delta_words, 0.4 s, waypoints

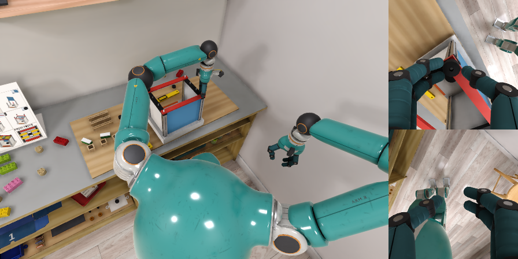R 399 737 433, 0 100 3, 93 1 -38, 31, tips 0 -25 145, 12 23 147, -12 23 147. L 100 736 795, 1 100 1, -4 1 -100, 25, tips 0 21 144, 12 -22 146, -12 -20 146. Base. Camera 1001, 6 79 61, 100 -8 0

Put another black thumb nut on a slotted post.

R right 0 close 1t500501500i500499500m500499499 L up 19 open 30t500517501i500485501m500483501
